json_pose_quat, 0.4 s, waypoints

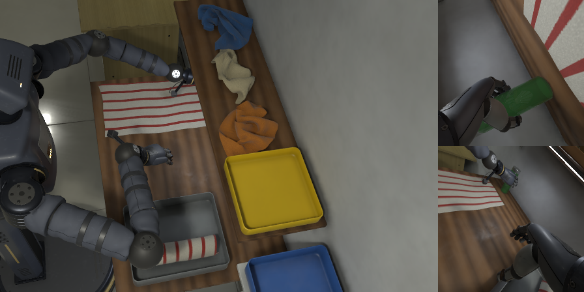R 429 -21 1023, 0 0 -100, 87 50 0, 84, tips 15 -3 125, 21 96 126, 4 96 125, -13 96 122, -28 96 107. L 783 354 952, 83 45 -34, -47 88 0, 49, tips 16 -17 124, 21 -82 125, 3 -80 125, -13 -78 122, -27 -83 110. Base. Camera 297 -816 2424, 23 50 -84, 97 -23 12
{"right": {"position": [0.429, -0.021, 1.023], "rotation": [0.002, -0.499, -0.866, -0.001], "gripper": 0.084, "thumb": [0.015, -0.003, 0.125], "index": [0.021, 0.096, 0.126], "middle": [0.004, 0.096, 0.125], "ring": [-0.013, 0.096, 0.122], "little": [-0.028, 0.096, 0.107]}, "left": {"position": [0.783, 0.354, 0.952], "rotation": [0.556, -0.199, 0.794, 0.141], "gripper": 0.049, "thumb": [0.016, -0.017, 0.124], "index": [0.021, -0.082, 0.125], "middle": [0.003, -0.080, 0.125], "ring": [-0.013, -0.078, 0.122], "little": [-0.027, -0.083, 0.110]}, "base": [0.000, 0.000, 0.000]}

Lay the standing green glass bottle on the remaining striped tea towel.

{"right": {"position": [0.429, -0.020, 1.023], "index": [0.021, 0.097, 0.126], "ring": [-0.013, 0.097, 0.122], "little": [-0.028, 0.098, 0.106]}, "left": {"position": [0.782, 0.354, 0.958], "gripper": 0.034, "thumb": [0.018, -0.052, 0.113], "index": [0.020, -0.060, 0.121], "middle": [0.004, -0.068, 0.123], "ring": [-0.013, -0.075, 0.121], "little": [-0.027, -0.082, 0.110]}}
